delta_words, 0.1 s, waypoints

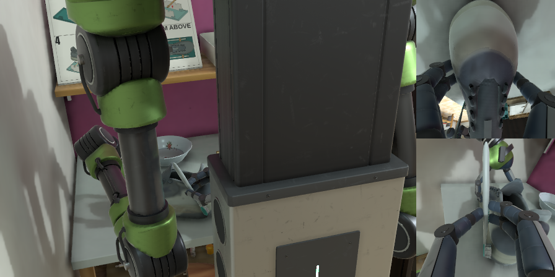R -69 591 968, -94 25 25, 17 -29 94, 4, tips 0 -10 145, 12 12 146, -12 9 145. L -203 648 1042, 35 93 10, 9 -13 99, 82, tips 0 48 145, 12 -54 147, -12 -48 147. Base. Camera 1458, -2 42 91, 100 5 0

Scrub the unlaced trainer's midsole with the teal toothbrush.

R left 32 down 1 away 9 cw 18 close 4t500519491i500484492m500487494 L right 0 cw 1 close 14t500476497i500520500m500522498 B500500500
